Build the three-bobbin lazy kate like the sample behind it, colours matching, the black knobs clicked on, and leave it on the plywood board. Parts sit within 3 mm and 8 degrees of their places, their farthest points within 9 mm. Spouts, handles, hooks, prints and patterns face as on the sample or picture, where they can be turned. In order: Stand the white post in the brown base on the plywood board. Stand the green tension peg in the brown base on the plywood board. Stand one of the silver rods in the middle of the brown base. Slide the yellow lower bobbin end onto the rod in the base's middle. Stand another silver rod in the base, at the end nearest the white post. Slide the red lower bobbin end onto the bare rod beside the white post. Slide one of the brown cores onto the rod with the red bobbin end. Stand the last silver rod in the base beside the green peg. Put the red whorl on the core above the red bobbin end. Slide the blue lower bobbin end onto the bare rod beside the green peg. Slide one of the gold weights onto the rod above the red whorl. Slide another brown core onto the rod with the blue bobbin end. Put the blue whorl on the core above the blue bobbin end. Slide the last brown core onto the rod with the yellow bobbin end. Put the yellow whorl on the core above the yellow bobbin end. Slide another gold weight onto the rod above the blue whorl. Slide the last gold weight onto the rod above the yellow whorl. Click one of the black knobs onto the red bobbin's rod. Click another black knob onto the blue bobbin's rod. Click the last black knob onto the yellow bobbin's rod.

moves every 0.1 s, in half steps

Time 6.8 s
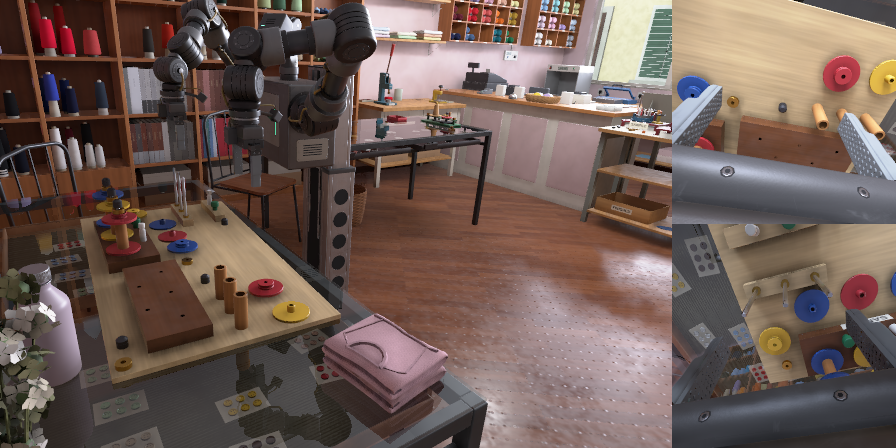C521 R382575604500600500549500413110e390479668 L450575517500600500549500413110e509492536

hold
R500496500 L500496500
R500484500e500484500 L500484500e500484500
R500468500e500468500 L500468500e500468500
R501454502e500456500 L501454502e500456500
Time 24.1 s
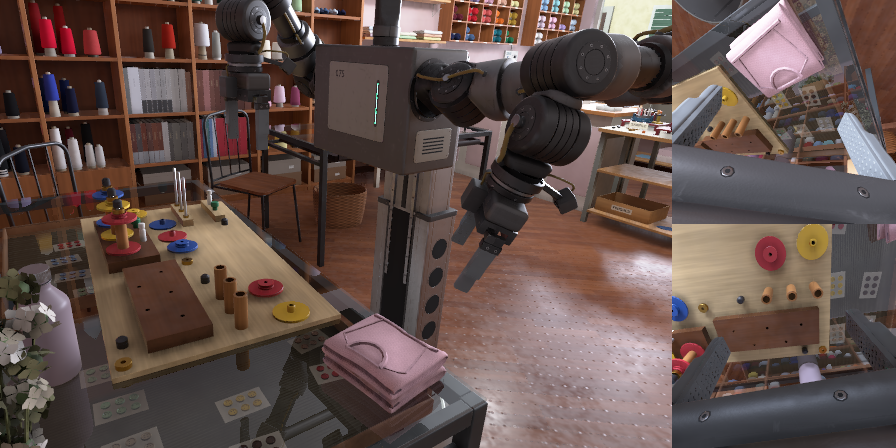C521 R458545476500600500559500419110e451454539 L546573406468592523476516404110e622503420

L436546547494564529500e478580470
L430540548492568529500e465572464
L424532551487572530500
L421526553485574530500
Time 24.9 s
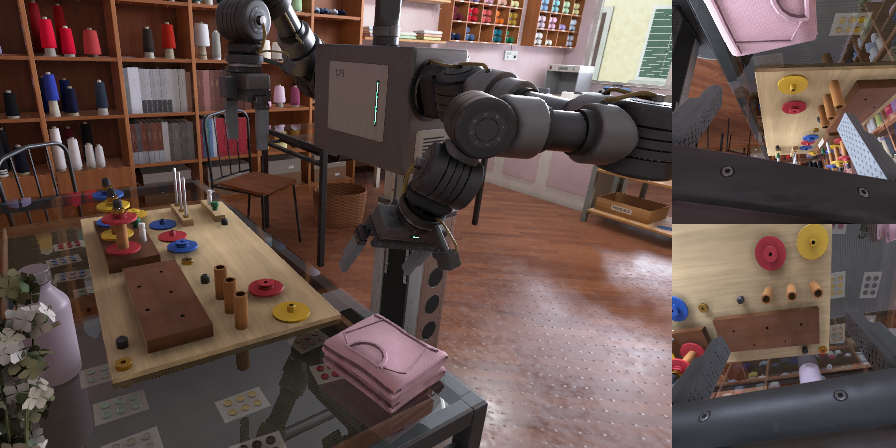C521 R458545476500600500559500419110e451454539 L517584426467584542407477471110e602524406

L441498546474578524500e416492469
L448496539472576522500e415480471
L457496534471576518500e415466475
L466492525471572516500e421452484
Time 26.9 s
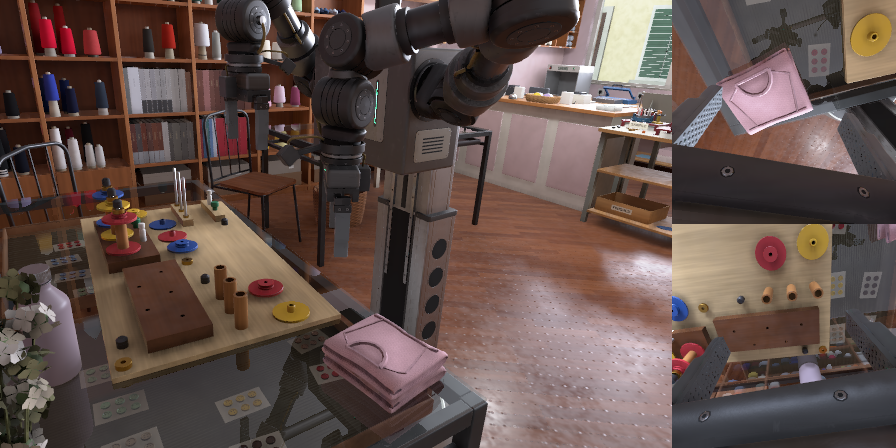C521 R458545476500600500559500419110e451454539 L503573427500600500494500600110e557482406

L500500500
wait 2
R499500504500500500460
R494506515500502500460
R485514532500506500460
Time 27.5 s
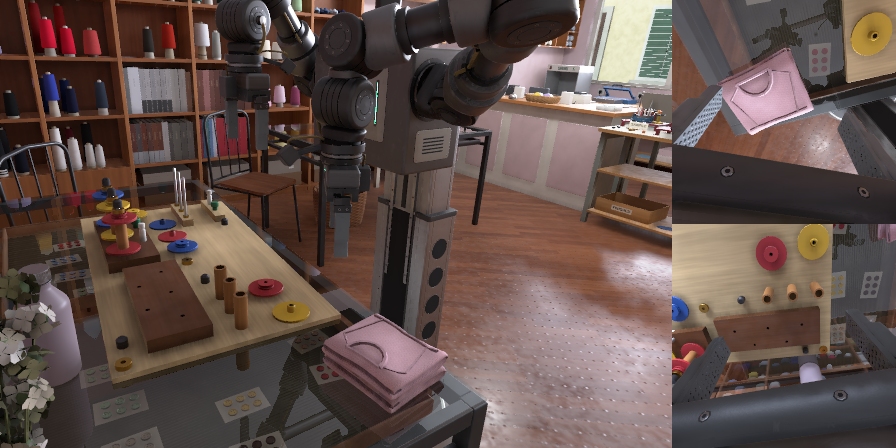C521 R458545477500600500559500419110e450454540 L503573427500600500494500600110e557482406

R469524558500522498500
R456530576500540498460
R451532584502560498460
R451532584503574496469
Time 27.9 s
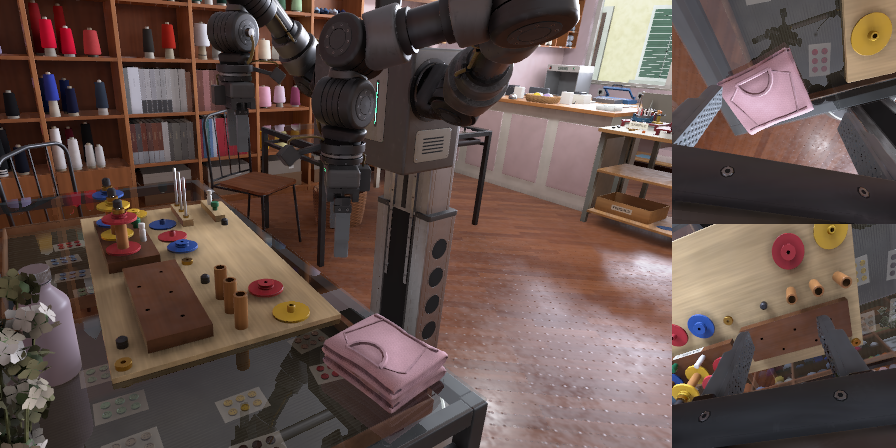C521 R450550490501600500537500407053e438454549 L503573427500600500494500600110e557482406

R454530580501580496500
R454528578501580496500
R454528578501580496500e439518568
R452528578501580496500
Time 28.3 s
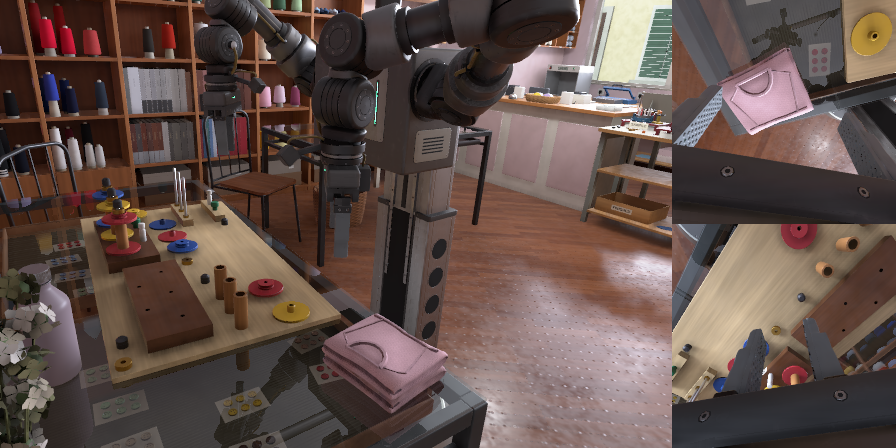C521 R441556506504600499482500402036e423459562 L503573427500600500494500600110e557482406

R452528578500580498500
R450528578498580498500
R450528578498582498500
R450526578498582498500e461524587
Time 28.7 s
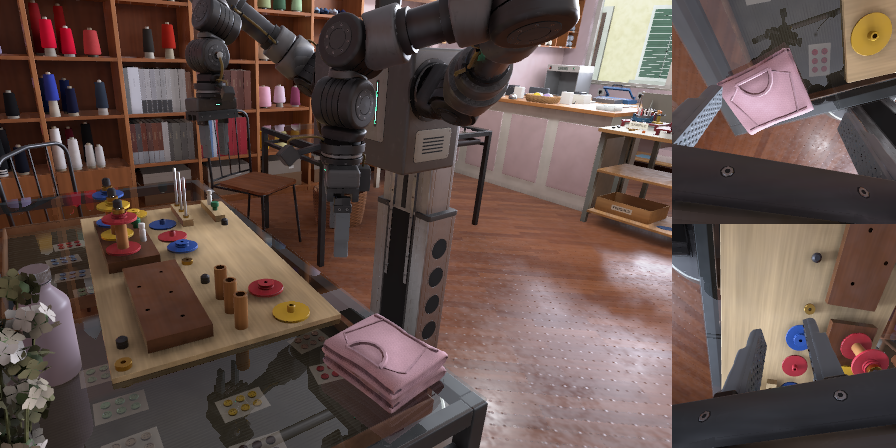C521 R431562521504600495433500426036e412464578 L503573427500600500494500600110e557482406

R452528578498582498500e467524586
R452526578496580497500e473524589
R452526578496580497500e468540592
R452526578496580499500e470550595
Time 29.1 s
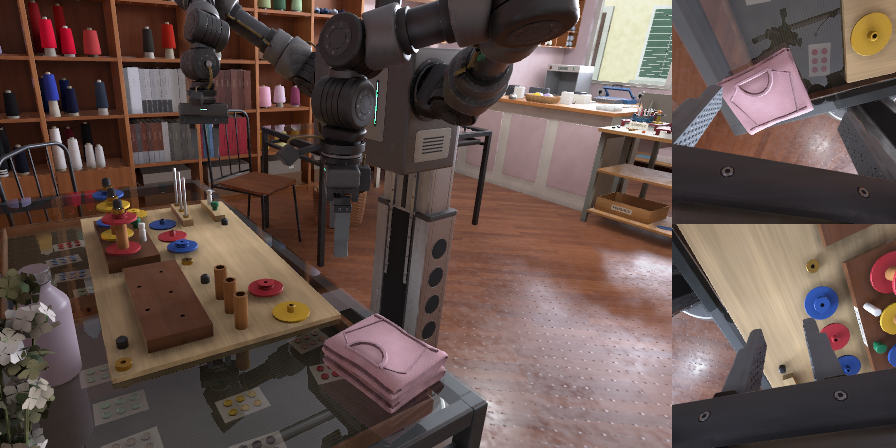C521 R422567537503600491404500473036e406470597 L503573427500600500494500600110e557482406

R454530580498580500500e476554593
R454530580498580502500e480558594
R458530581498580502500
R459530583498582502500
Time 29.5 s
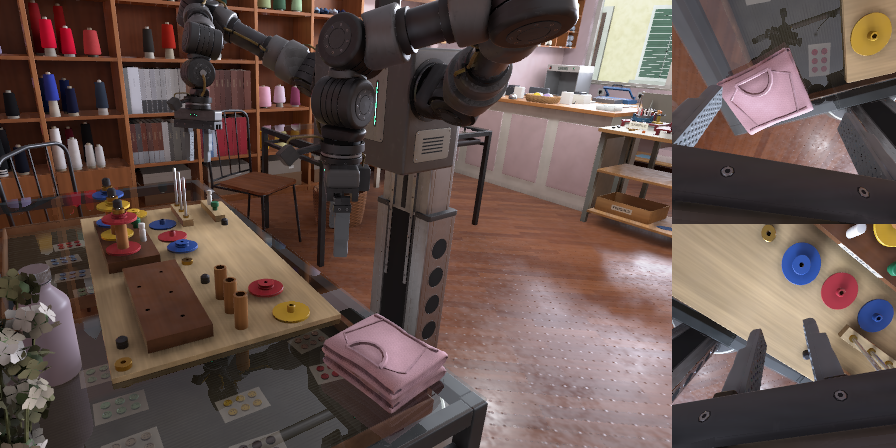C521 R412574553497599489404500528036e402481616 L503573427500600500494500600110e557482406

R463532584498580502500
R465534584498578502500
R467536586497580504500
R471536587497580504500e518534569
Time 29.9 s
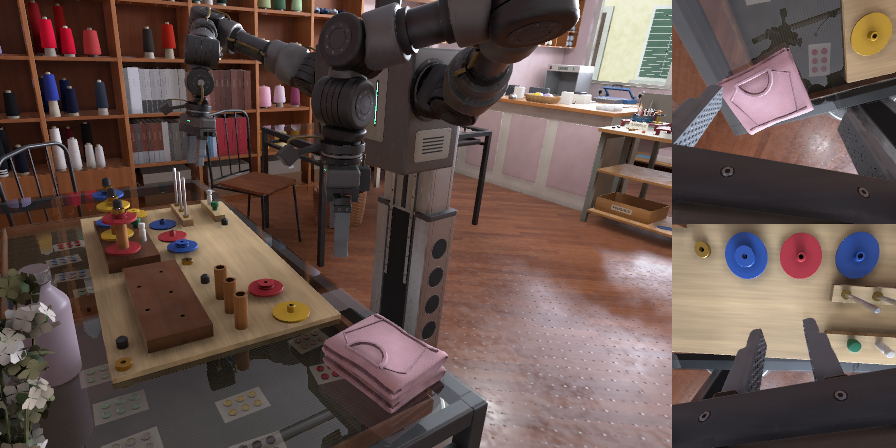C521 R405580570490599490434500575036e403490632 L503573427500600500494500600110e557482406

R475538587499580504500e517534561
R479538586499580504500e518540557
R483542586499580504500e518546553
R485544589499580504500e523542552
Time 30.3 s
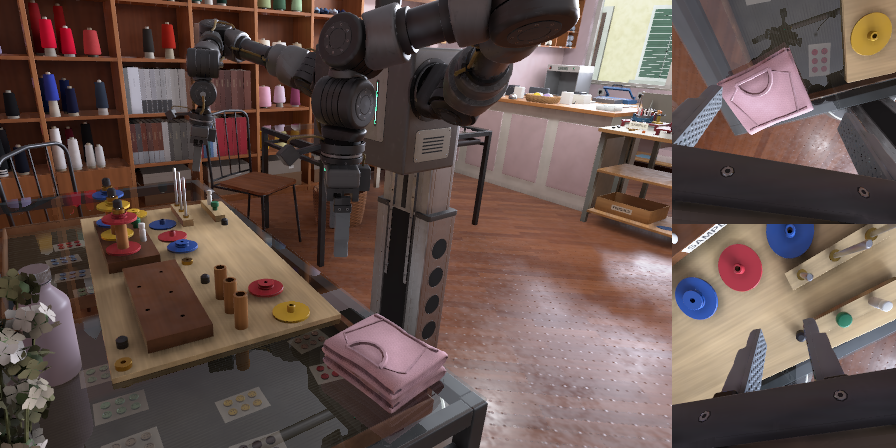C521 R401588587484599497483500599036e407498645 L503573427500600500494500600110e557482406

R487544589501580504500
R491544588501580504500
R495546586501580504500e525554548
R495550588503578505500e527556549
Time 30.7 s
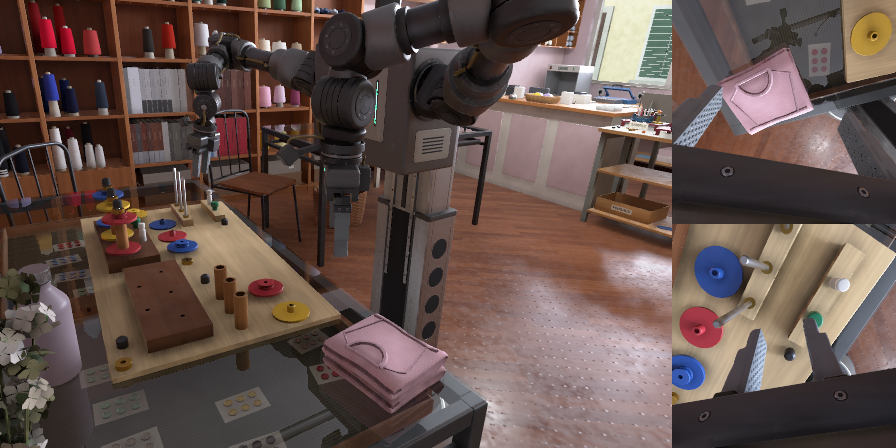C521 R399597605483598507538500593036e412508656 L503573427500600500494500600110e557482406

R497554589504568503500e533560549
R500556585502554502500e539554548
R502548565502534502500e536540542
R502536541e525524524
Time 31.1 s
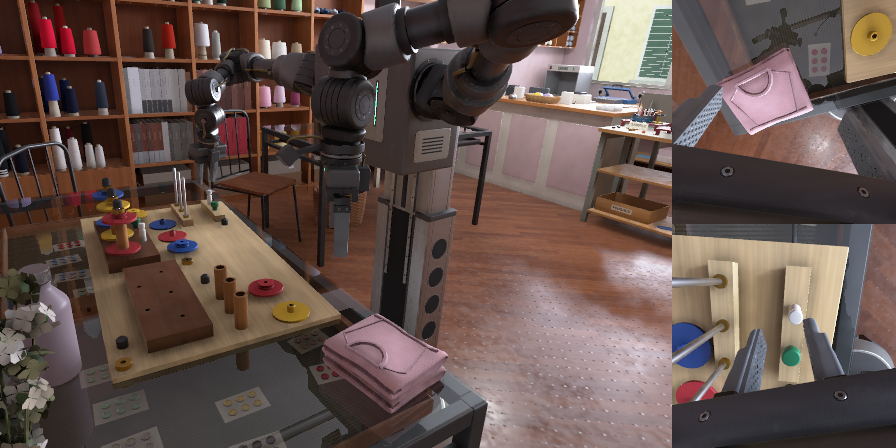C521 R399608621485598514570500571036e420518665 L503573427500600500494500600110e557482407

R499520518500504500500e512512512
Re505504505
hold
hold
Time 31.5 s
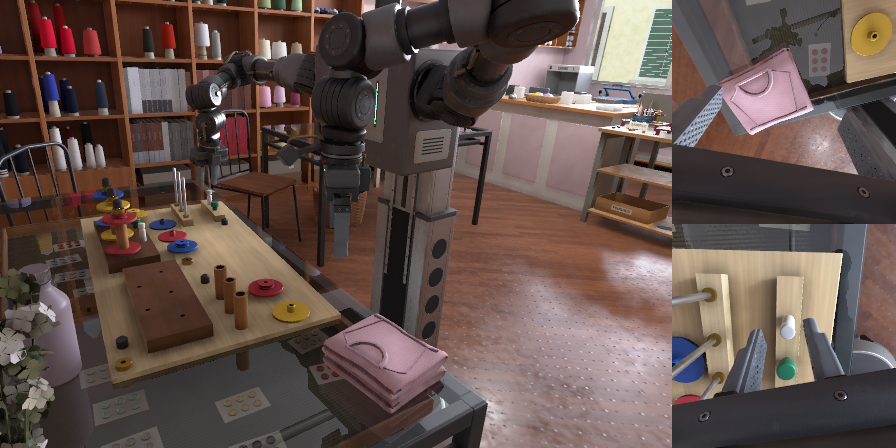C521 R399611623486598515571500570036e421520667 L503573427500600500494500600110e557482407

hold
R502510500
R502524500
R504538501502500500500e491508491 Le500500498
R504542501
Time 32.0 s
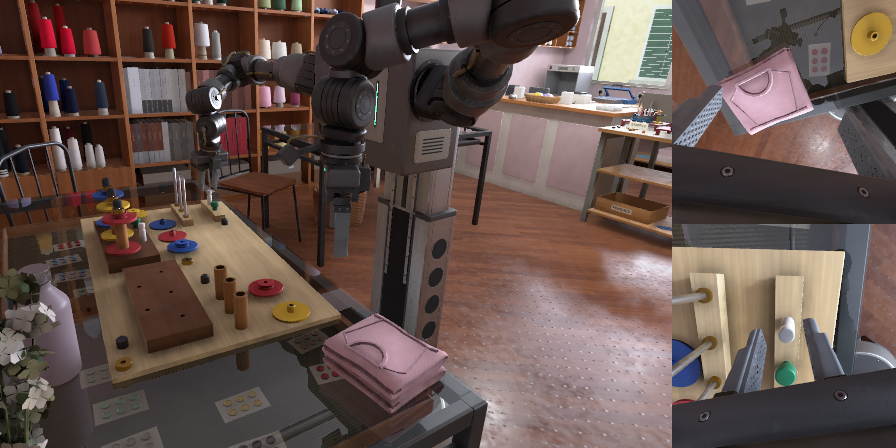C521 R399615623486598515571500570036e420520665 L503573427500600500494500600110e557482407

R502540500
R500532500500500502500
R500518500
R502506500
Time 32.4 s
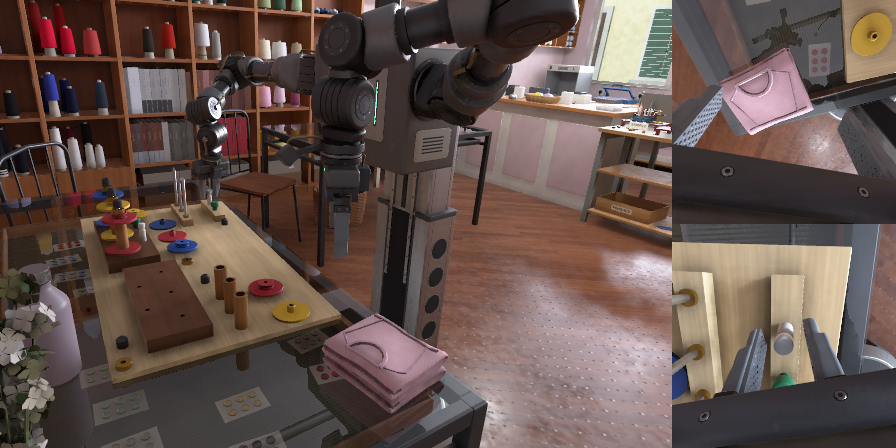C521 R399621624485598516571500570036e418522663 L503573427500600500494500600110e557482406

hold
R502500500500500500464
R500500500
hold
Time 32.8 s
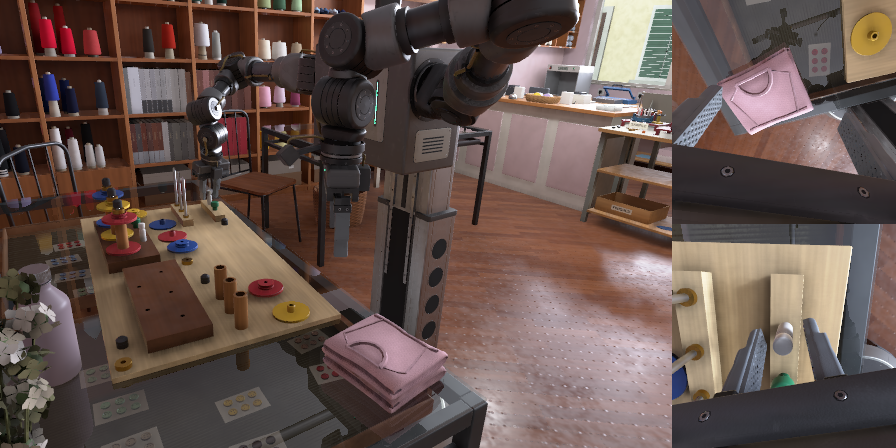C521 R399621624485598516571500570036e418522663 L503573427500600500494500600110e557482406

hold
hold
hold
R500496500
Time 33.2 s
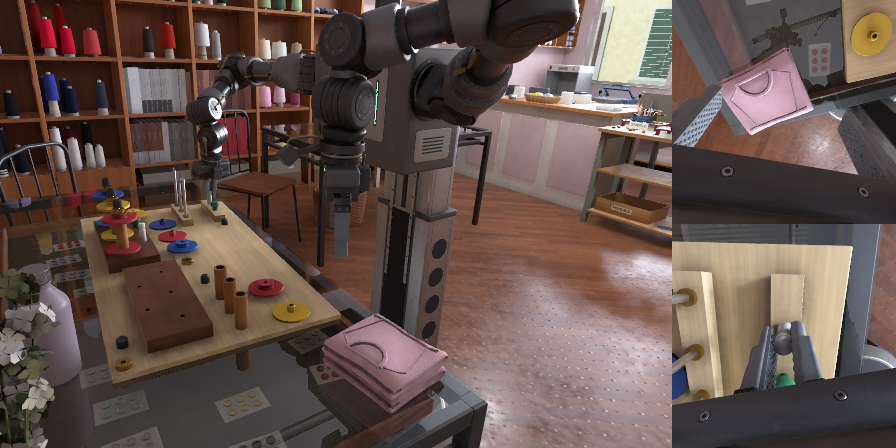C521 R399621624485598516571500570015e418522663 L503573427500600500494500600110e557482406

R500480500
R500464498
R501456492
R501456482500498500500
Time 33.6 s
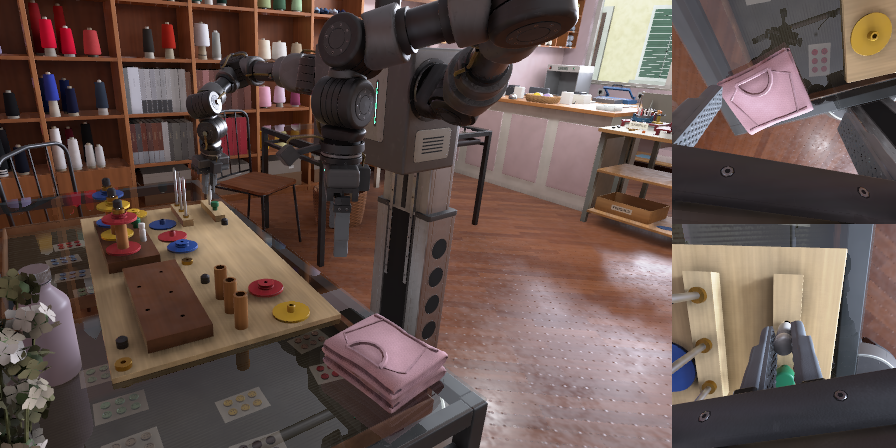C521 R399616623485598515571500570015e419521665 L503573427500600500494500600110e557482406

R499458453500492500500
R499460423500484498500
R499464399500474498500
R499468387500466500500e430468399
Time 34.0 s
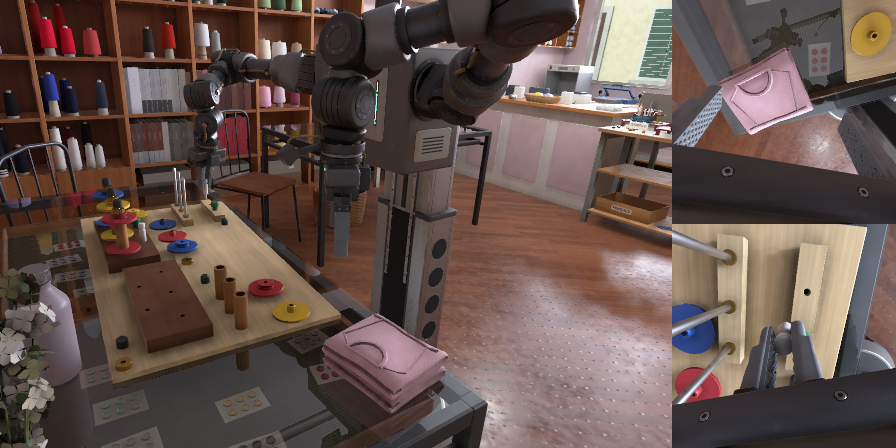C521 R399608610484598514564500577015e411517655 L503573427500600500494500600110e557482406

R500474381500462500500e432458387
R500478381500460500500e441460382
R502484381500460500500e450460375
R502488379500460500500e460460377
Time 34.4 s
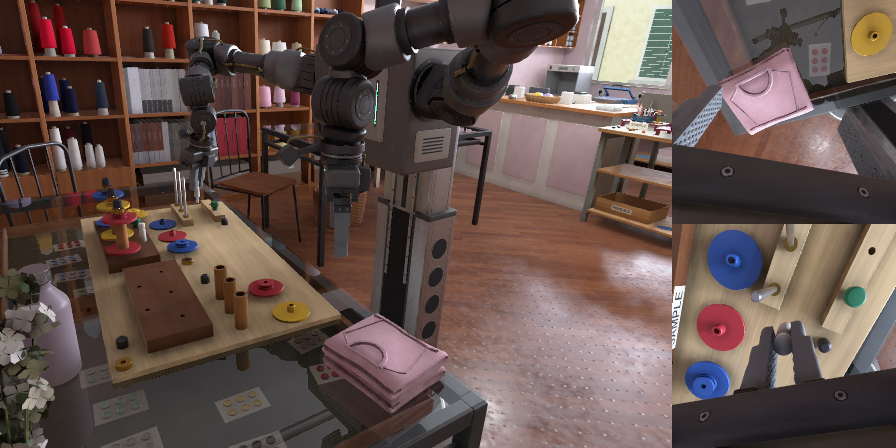C521 R399603586481598509541499591015e398509631 L503573427500600500494500600110e557482406

R500490379500460500500e469468380
R502494379500460498500e478482388
R504498377498460498500e485490395
R504500379498460500500
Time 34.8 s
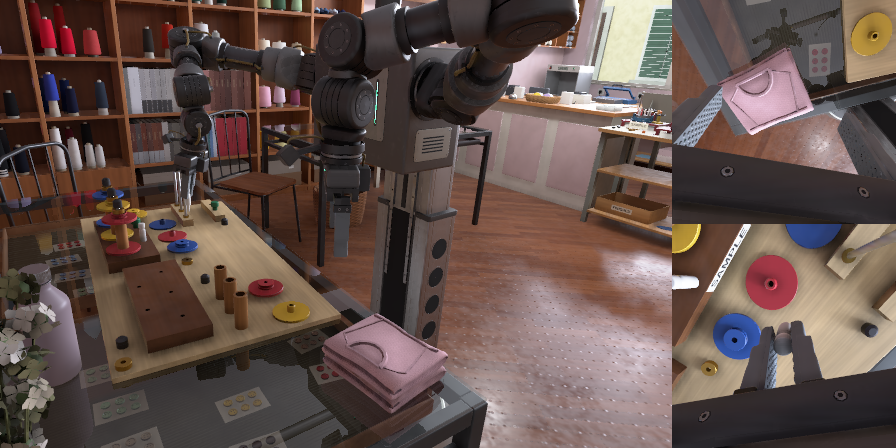C521 R399602561480598504514499599015e394505607 L503573427500600500494500600110e557482406

R502500379498460500500
R502500377500460500500
R502500379500460500500
R504500377498460500500
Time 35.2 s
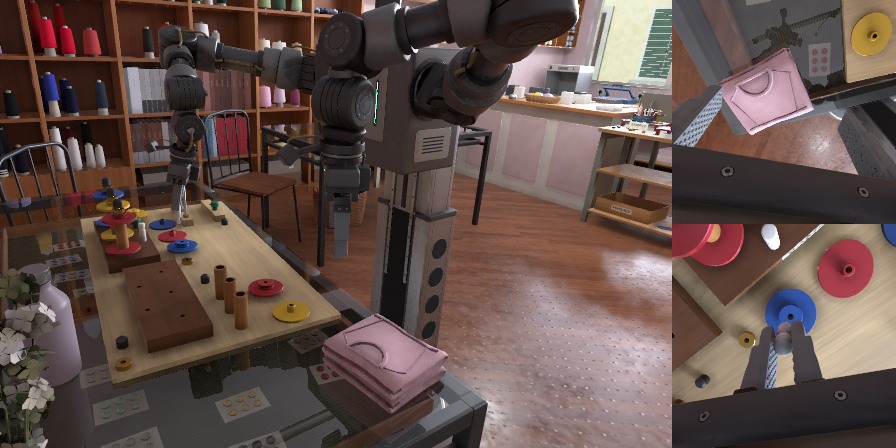C521 R400602537480598498486499599015e394505587 L503573427500600500494500600110e557482406

R502500379498460502500e517496410
R502498379498460502500e519506416
R502498379500460500500
R502500379500460500500
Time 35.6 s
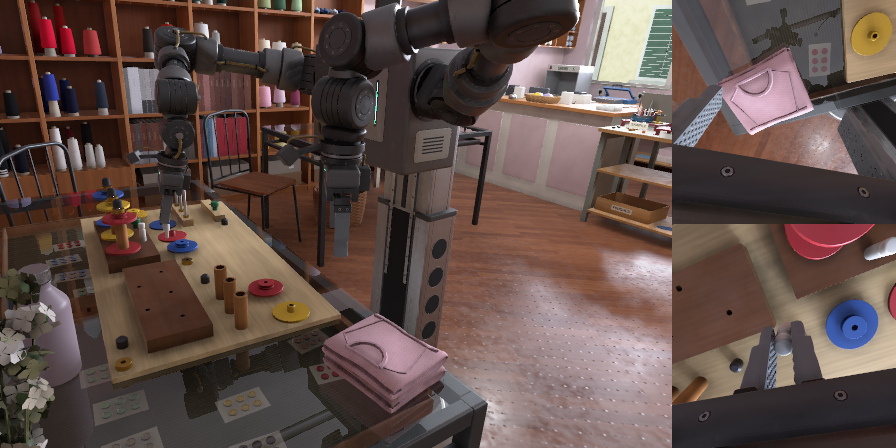C521 R400602513481598492459499591015e398506569 L503573427500600500494500600110e557482406

R498506380498460500500
R495512382498462500500
R492526390498466500500
R488536401498472502500
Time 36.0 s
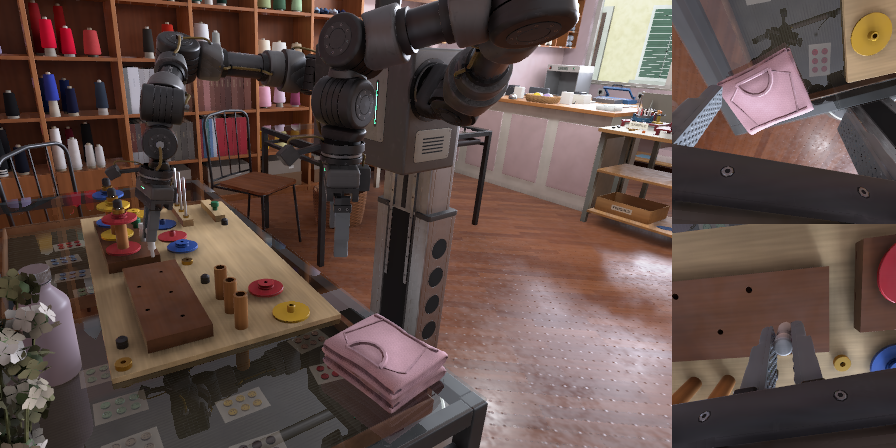C521 R399605489484598488437500578015e405510552 L503573427500600500494500600110e557482406

R489538426498482502500
R489530452
R493520479
hold
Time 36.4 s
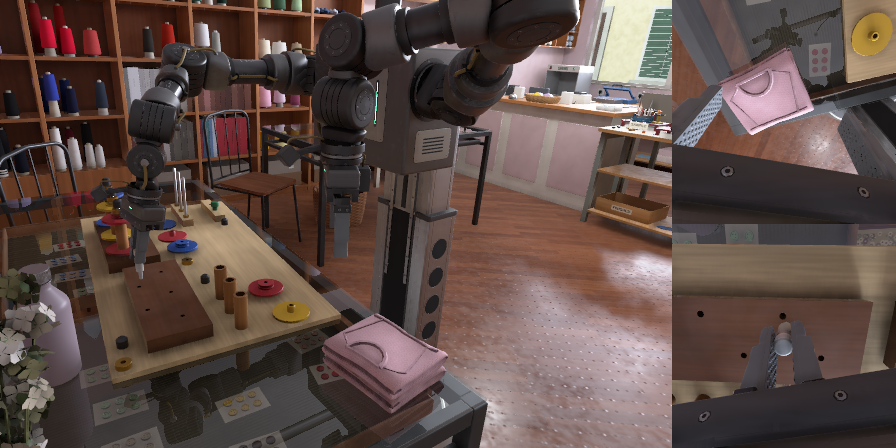C521 R397611477485598486431500572015e410516543 L503573427500600500494500600110e557482406

R500500502500500500500
hold
hold
R497512493
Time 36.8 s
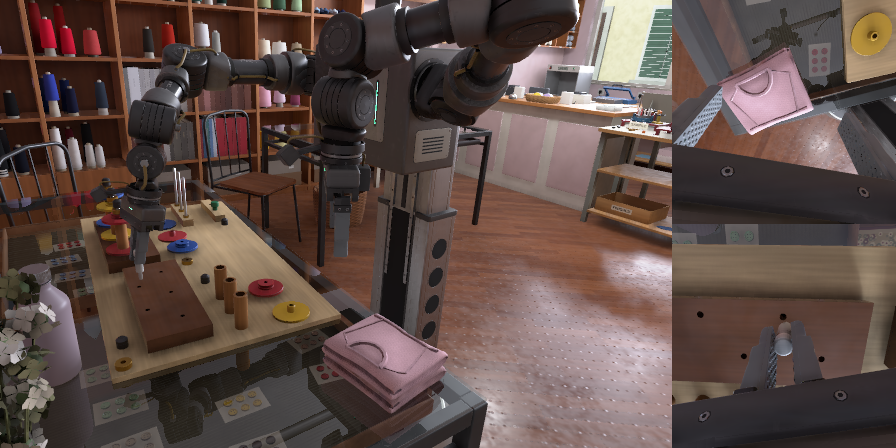C521 R397611478485598486431500572015e410516543 L503573427500600500494500600110e557482406

R494522489
R497524491
R499518496
R500518500
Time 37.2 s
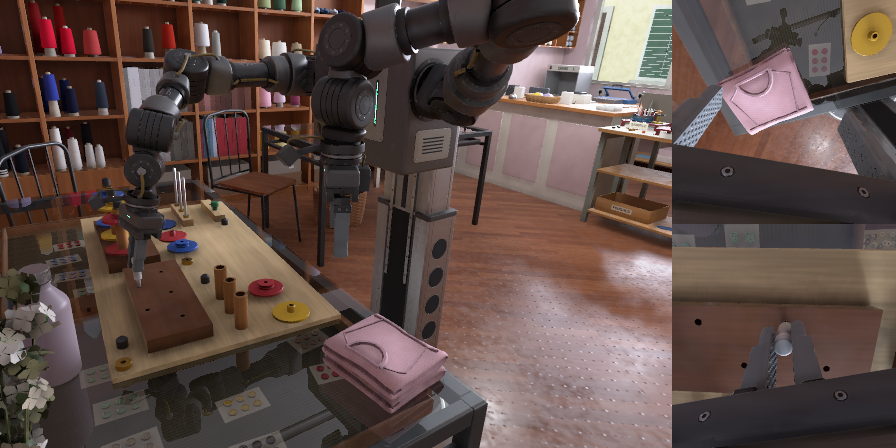C521 R397615476485598486431500572015e412519540 L503573427500600500494500600110e557482406

R500520502
R500526502
R500530502
R500534502
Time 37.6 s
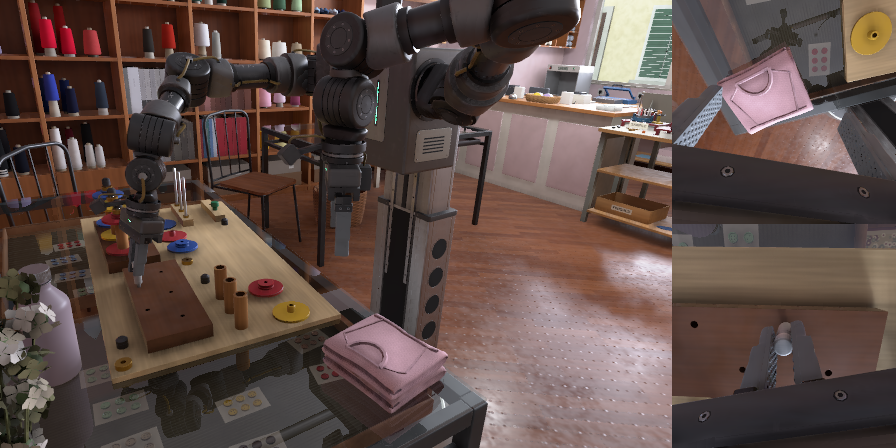C521 R397617476484598485431500572015e412521540 L504573427500600500494500600110e557482406

R500534502
hold
R500518502
hold
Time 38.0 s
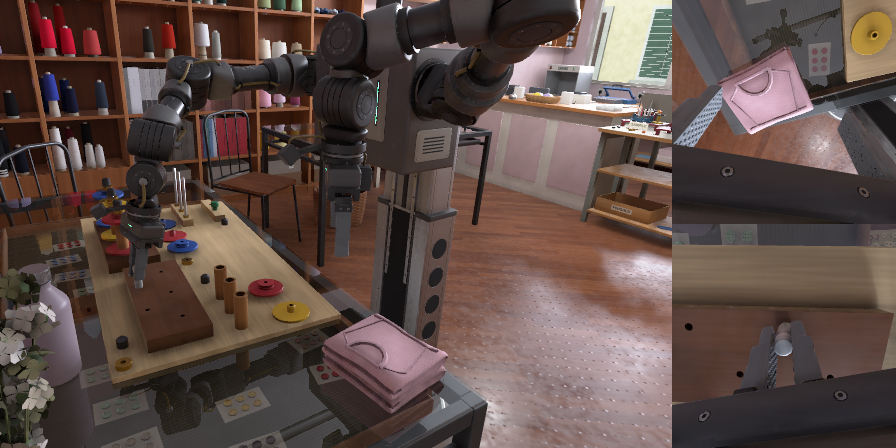C521 R397620476484598485431500572015e412523540 L504573427500600500494500600110e557482406

hold
R500510502
R500504502
R500502502
R500502502502500498515
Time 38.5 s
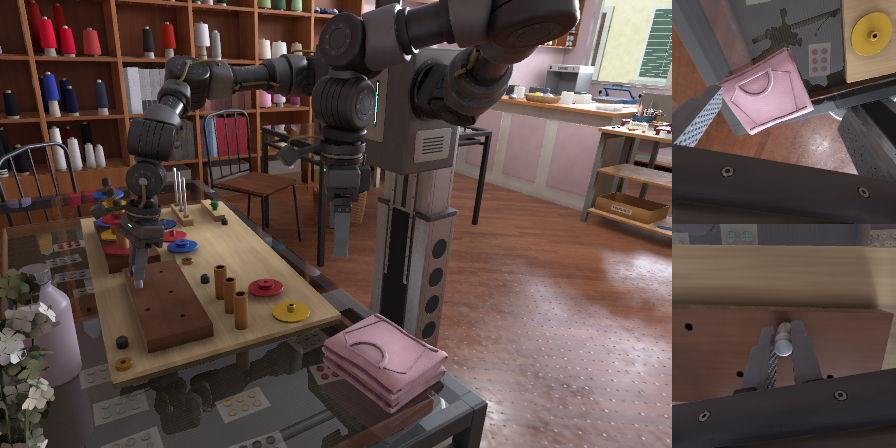C521 R397620476485598486431500572015e412523540 L503573427500600500494500600110e557482406

hold
hold
R500502502500500500500
hold
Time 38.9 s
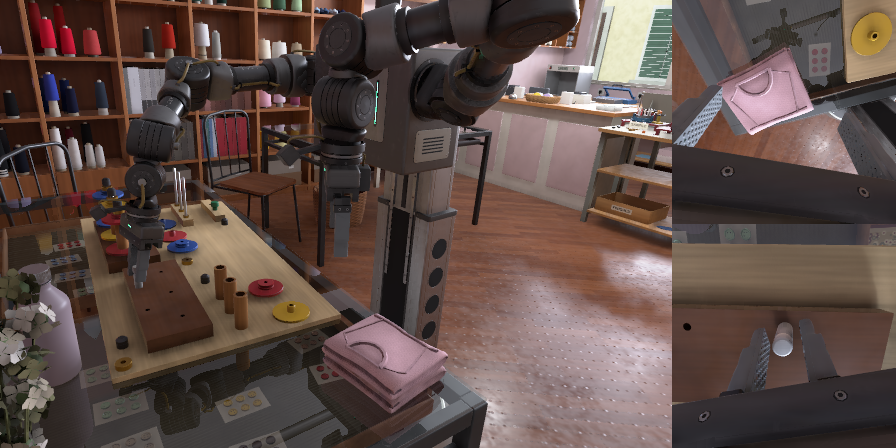C521 R397620476485598486431500572030e412523540 L503573427500600500494500600110e557482406

hold
R500496500
R504482503
R505466505
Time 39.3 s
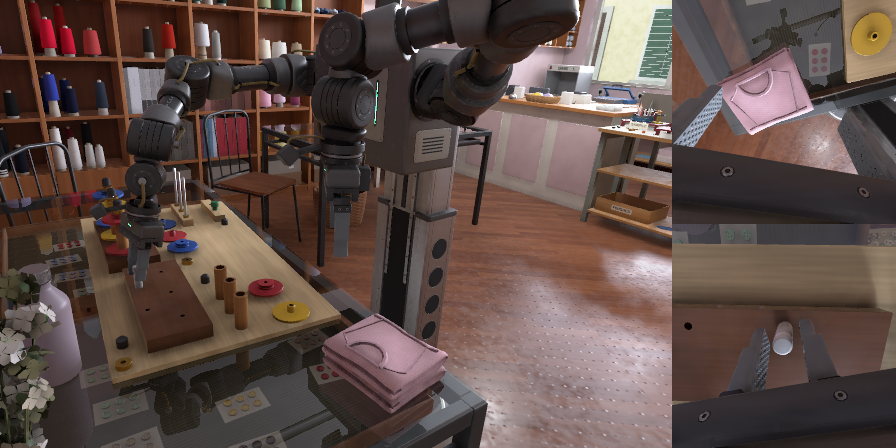C521 R397619476485598486431500572030e412522540 L503573427500600500494500600110e557482406

R507456509
R506456513
R508464529e482464528
R507474552500502500516e471464546
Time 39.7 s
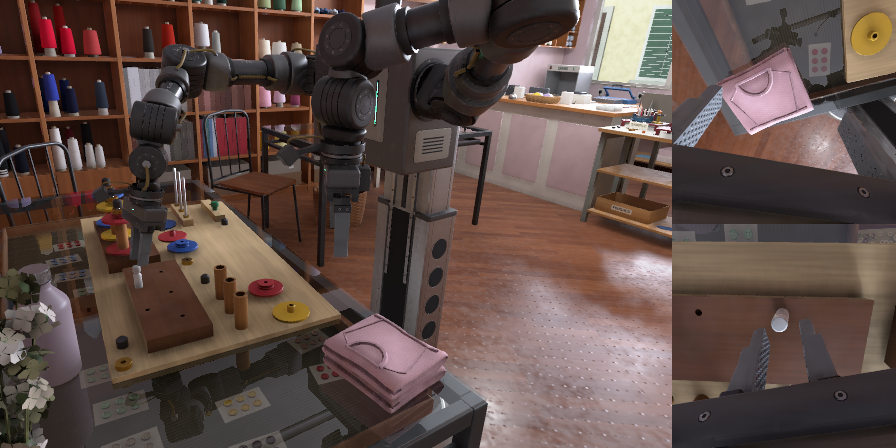C521 R398611479485598486431500572030e409515544 L503573427500600500494500600110e557482406

R506482580500506500500
R505484600500508500500
R506490610500508498500
R505492614500510498500
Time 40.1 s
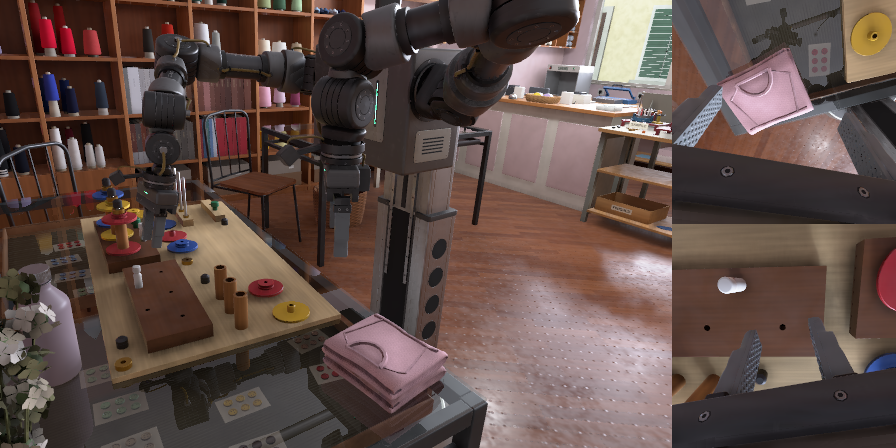C521 R399607497484598486434500575046e401510559 L503573427500600500494500600110e557482406

R507496614502510500500
R508498612502510500500
R508500612502510500500
R507502614500510498500e482492592
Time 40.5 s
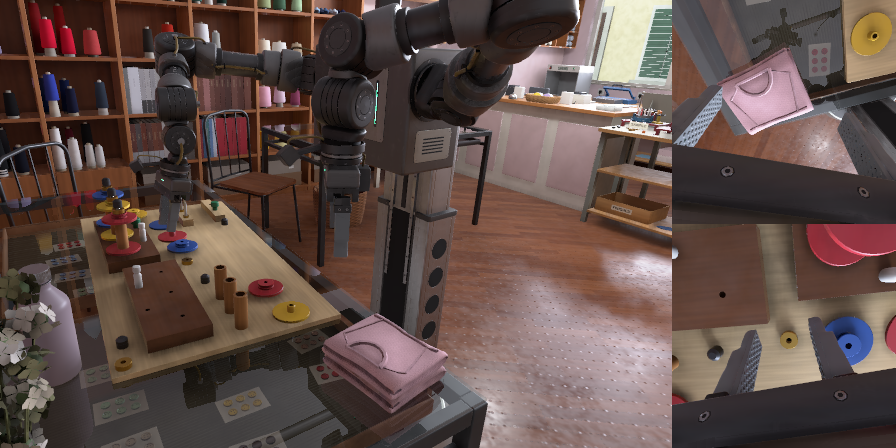C521 R401607520483598488440499580046e395509578 L503573427500600500494500600110e557482406

R508504612500510498500e486496593
R508506612500510500500e490504598
R508508610500510500500e495506598
R508510612502510500500
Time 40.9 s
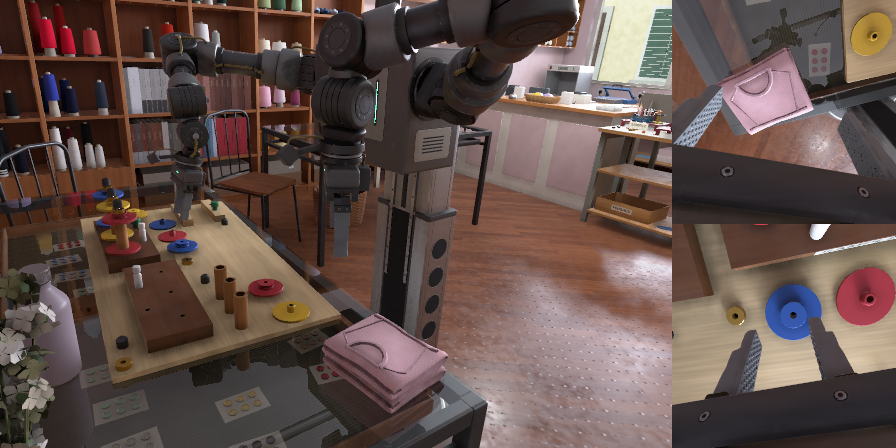C521 R402608542482598488446500584046e393509598 L503573427500600500494500600110e557482406

R506508612502510500500
R506508612500510500500
R506510612500510498500
R505510614500510498500e530534628
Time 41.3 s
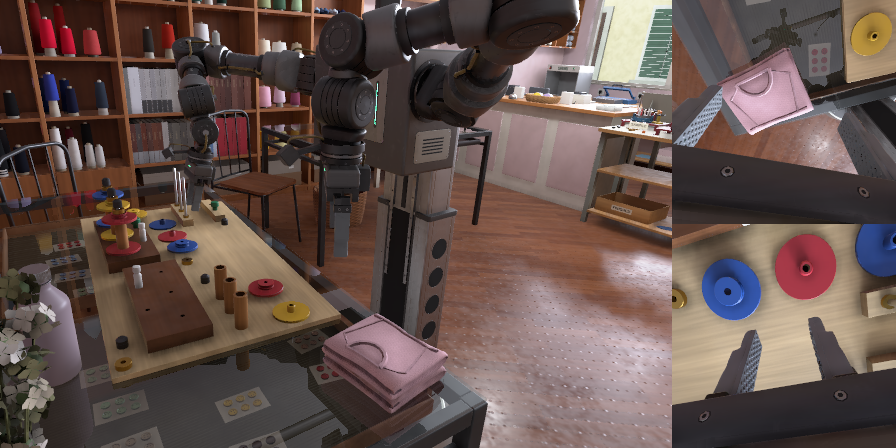C521 R404609565482598490452500587046e395512621 L503573427500600500494500600110e557482406

R506508612502510500500
R506508612502510500500
R506510612500510500500
R506512610500510500500
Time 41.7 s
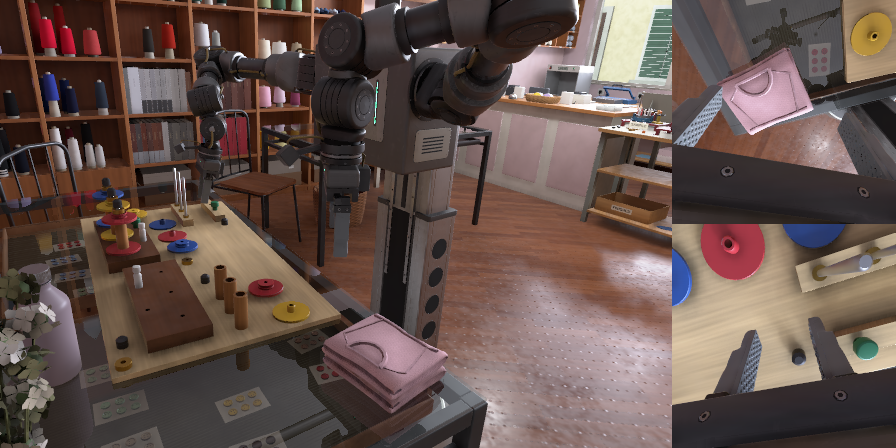C521 R405611587481598492458500591046e405517647 L503573427500600500494500600110e557482406

R506514608500508500500
R506516598500506500500
R503516573
R501516549
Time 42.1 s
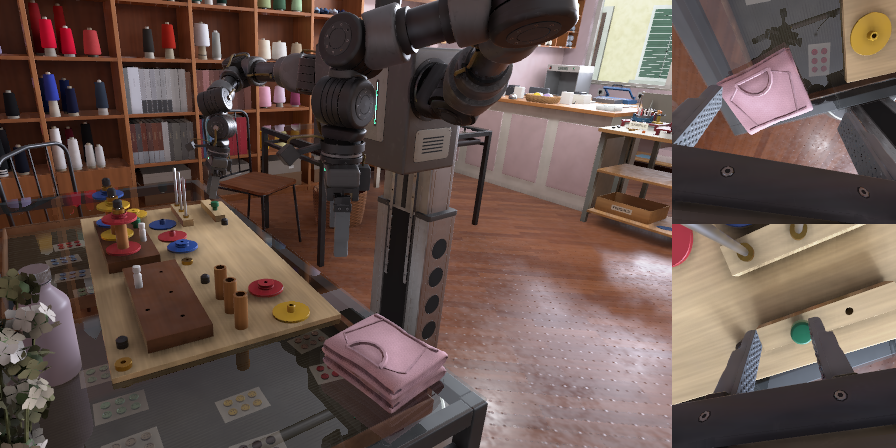C521 R406614606481598492462500592046e422522667 L503573427500600500494500600110e557482406

R500512524
hold
R500500500
hold
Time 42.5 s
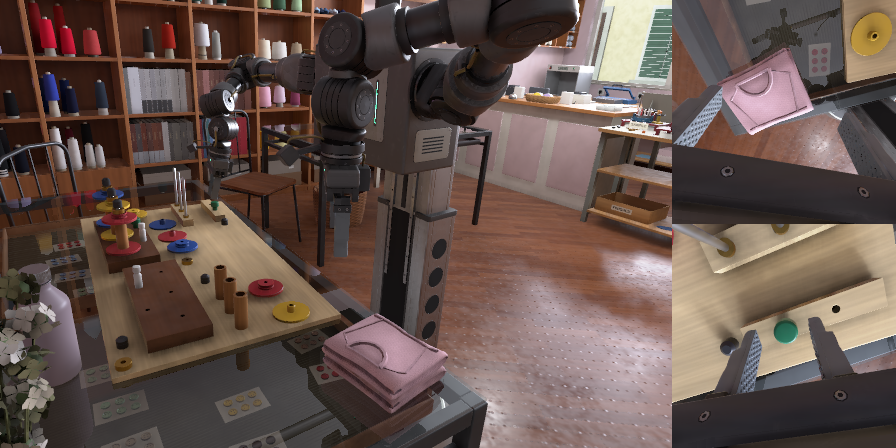C521 R406616609481598492462500592046e425522670 L503573427500600500494500600110e557482406

hold
R502516500500502500500
R504532501
R504542501
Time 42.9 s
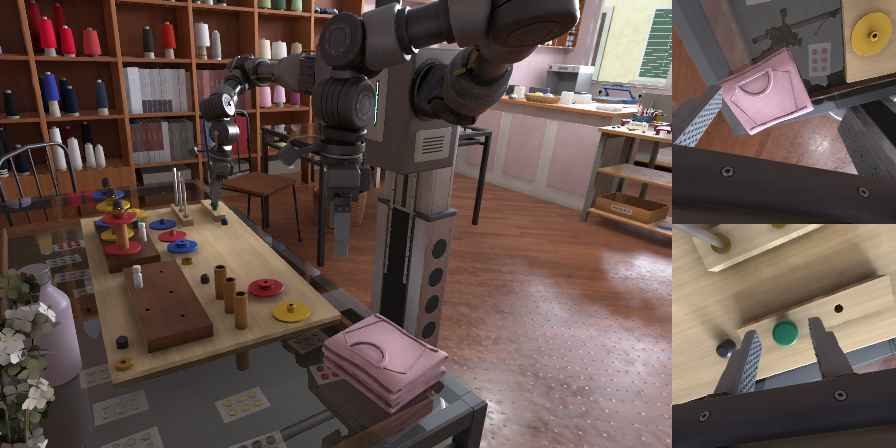C521 R406620609481598493463500593046e424523669 L503573427500600500494500600110e557482406

R502538500
R502524500
R500510500
hold
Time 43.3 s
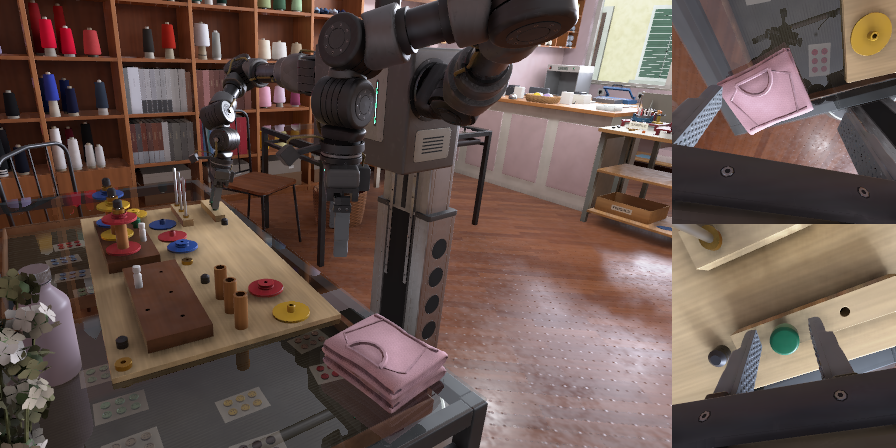C521 R406624610481598493463500593046e423523668 L503573427500600500494500600110e557482406

R502500500500500500460
R502498500500500500460
R500500500500500500460
R500500500500500500465
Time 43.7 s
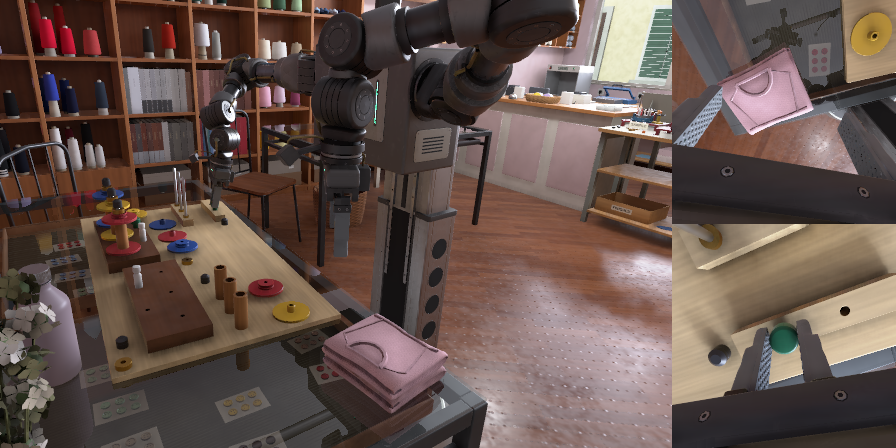C521 R407624610481598493463500593024e423523668 L503573427500600500494500600110e557482406

R500500500
hold
R500498500
R500482500
R500466500
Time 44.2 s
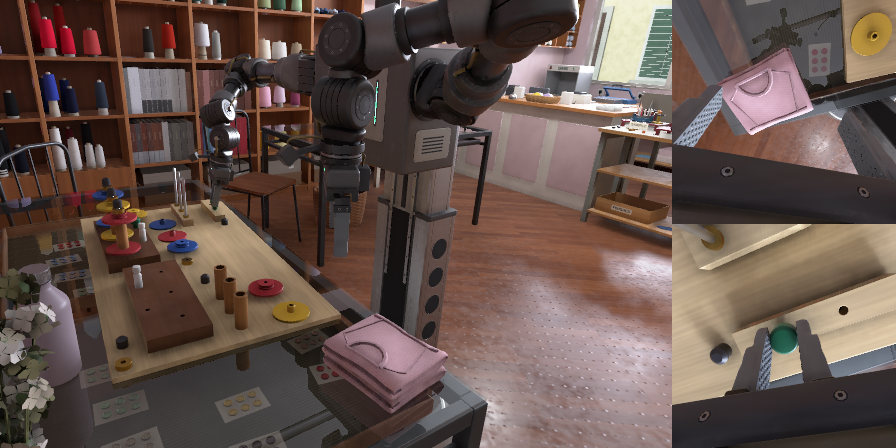C521 R407622610481598493462500593024e423523668 L503573427500600500494500600110e557482406

R501458494
R500462486
R500468460500498500500
R500476429500496500500
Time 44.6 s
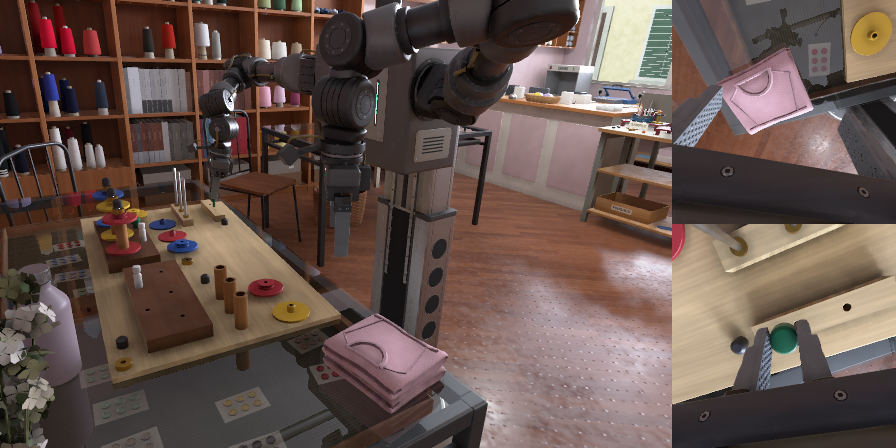C521 R407615604481598492462500592024e422522667 L503573427500600500494500600110e557482406

R498480403500490500500
R500484389502486500500
R502486381500484500500
R503488381500484500500
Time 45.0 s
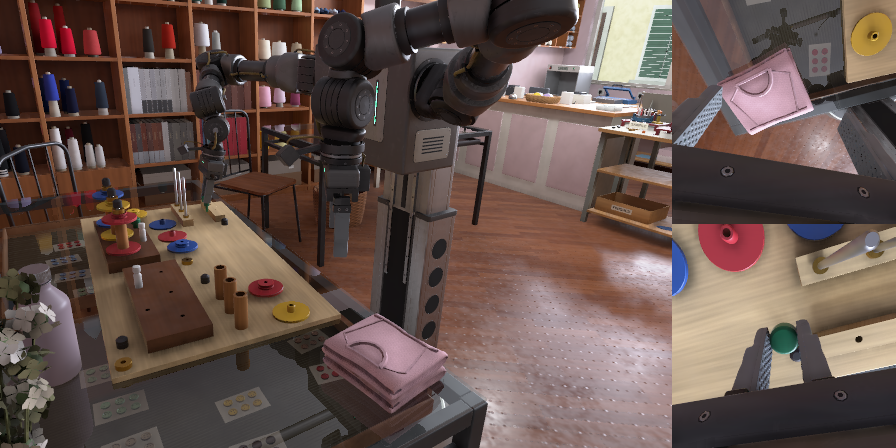C521 R407612582481598491453499589024e405520645 L503573427500600500494500600110e557482406

R504490381500484500500
R503492383500484500500
R503494381500482500500
R503494383498482500500e474490379
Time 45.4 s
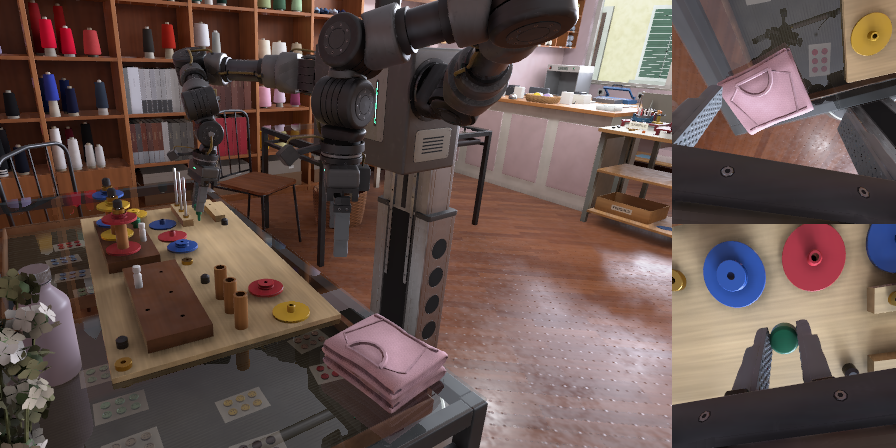C521 R407610559483598489443499582024e394518618 L503573427500600500494500600110e557482406

R505496382498484500500
R505496382498484500500
R505498382500484500500
R505500383500482500500
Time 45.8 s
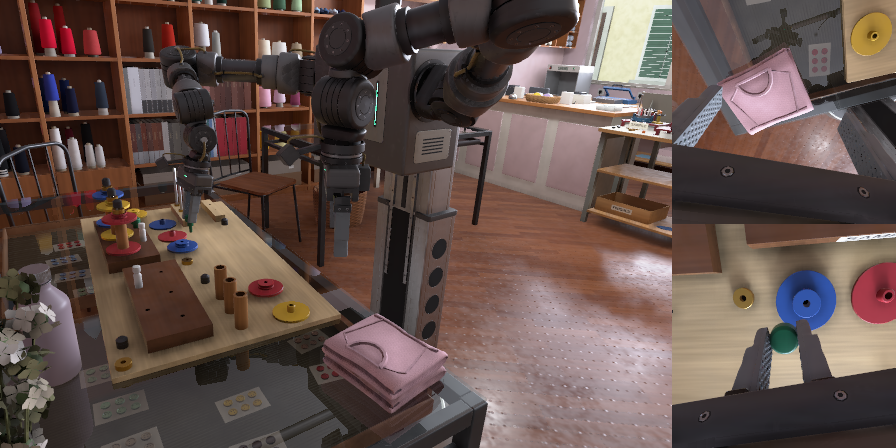C521 R408610535484598487435500576024e392517595 L503573427500600500494500600110e557482406

R507502382500482500500
R507502384498484500500e515500397
R507500384498484500500
R507500382498484502500
